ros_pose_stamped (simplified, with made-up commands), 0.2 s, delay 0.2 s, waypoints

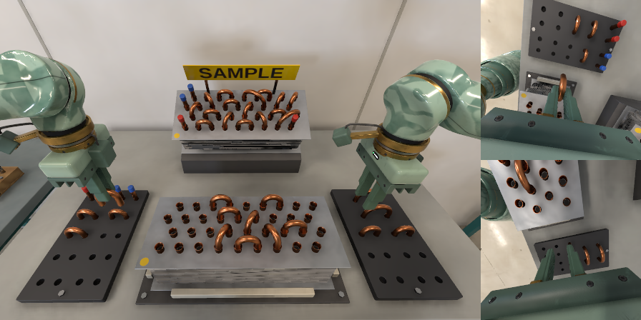R 451 -249 193, -1 0 -100, 100 2 -1, 24. L 454 263 207, 1 1 -100, 100 1 1, 12. Base. Head 0 41. Camera 173 0 528, 76 0 -65, 0 -100 0
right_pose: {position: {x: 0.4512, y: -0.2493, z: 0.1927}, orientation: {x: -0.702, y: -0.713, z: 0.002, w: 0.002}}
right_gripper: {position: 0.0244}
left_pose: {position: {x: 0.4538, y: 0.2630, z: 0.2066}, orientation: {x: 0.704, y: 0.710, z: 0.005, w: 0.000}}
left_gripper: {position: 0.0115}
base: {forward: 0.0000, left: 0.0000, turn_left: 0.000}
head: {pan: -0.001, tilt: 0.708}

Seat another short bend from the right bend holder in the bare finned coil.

right_pose: {position: {x: 0.4652, y: -0.3033, z: 0.1610}, orientation: {x: -0.705, y: -0.709, z: 0.005, w: 0.002}}
right_gripper: {position: 0.0274}
left_pose: {position: {x: 0.4386, y: 0.1963, z: 0.2285}, orientation: {x: 0.707, y: 0.707, z: 0.004, w: 0.003}}
left_gripper: {position: 0.0000}
base: {forward: 0.0002, left: 0.0006, turn_left: 0.001}
